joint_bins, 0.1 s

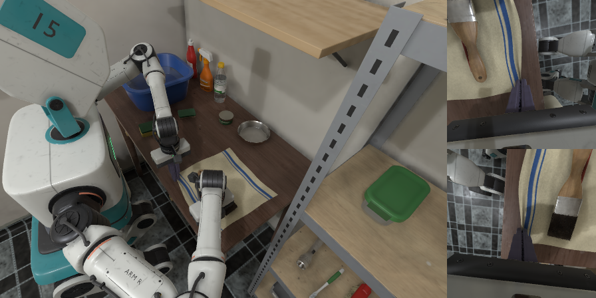R joints 103 64 -103 127 -86 86 -36, 358 -256 13, 0 0 -100, 99 15 0, 2. L joints 110 10 -106 114 -76 71 17, 317 -10 13, 0 -1 -100, -99 -14 0, 2. Torso joints 195. Base. Camera 205 -567 769, 34 59 -73, 89 -45 5

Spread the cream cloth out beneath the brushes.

128 127 128 127 128 128 128 4 128 128 128 128 128 128 128 7 128 128 128 128
